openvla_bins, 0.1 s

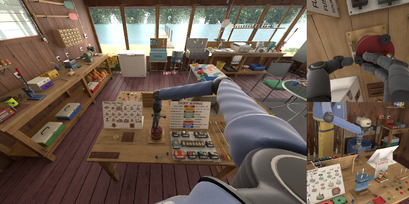R 32 233 1023, 0 77 63, -27 61 -74, 21, tips 0 -23 159, 15 21 161, -15 21 160. Base. Camera 932, 0 -77 -63

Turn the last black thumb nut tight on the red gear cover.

128 128 128 129 99 104 36 128 128 128 128 128 128 128 128 128 128 128 128
